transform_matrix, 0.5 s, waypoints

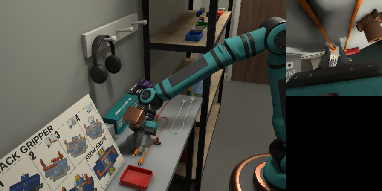R 614 469 20, -9 77 -64, -99 -12 0, 29. Camera 157 1160 682, 46 -76 -45, -86 -50 -3
matrix: 0.073 -0.993 -0.093 0.614 -0.631 -0.118 0.766 0.469 -0.772 0.003 -0.636 0.020; gripper: 0.029

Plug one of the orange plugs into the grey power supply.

matrix: 0.073 -0.993 -0.092 0.614 -0.631 -0.118 0.767 0.470 -0.772 0.002 -0.635 0.016; gripper: 0.000
